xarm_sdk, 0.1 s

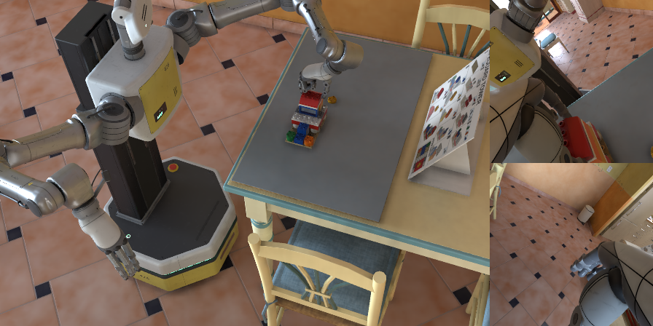R 370 -622 284, 0 0 -100, 90 -43 0, 104, tips 9 -10 133, 25 112 135, 7 113 135, -11 113 131. L 564 229 124, -1 -2 -100, 100 7 -1, 37, tips 13 -14 133, 15 -87 135, 7 -49 67, -11 -47 60. Base. Camera 1069 -1174 1608, -31 55 -78, 91 41 -7
right.set_servo_cartesian([369.8, -621.8, 284.3, -180.0, 0.0, 64.6])
right.set_gripper_position(850)
right.move_thumb(8.8, -9.9, 133.1)
right.move_index(24.9, 112.3, 134.9)
right.move_middle(6.5, 112.7, 135.3)
right.move_ring(-11.4, 113.1, 131.3)
left.set_servo_cartesian([564.1, 229.4, 124.5, -179.2, 0.8, 94.1])
left.set_gripper_position(307)
left.move_thumb(12.6, -13.8, 133.5)
left.move_index(15.4, -86.5, 134.9)
left.move_middle(7.1, -48.5, 67.4)
left.move_ring(-11.0, -46.9, 60.4)
base.move(0.0, 0.0, 0.0)

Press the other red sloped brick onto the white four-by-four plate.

right.set_servo_cartesian([370.7, -621.5, 284.4, -179.9, 0.0, 64.6])
left.set_servo_cartesian([564.3, 229.8, 110.3, -179.0, 0.8, 94.3])
left.set_gripper_position(181)
left.move_thumb(16.1, -54.0, 123.5)
left.move_index(20.4, -48.0, 124.3)
left.move_middle(7.1, -48.5, 67.8)
left.move_ring(-11.0, -46.5, 60.5)
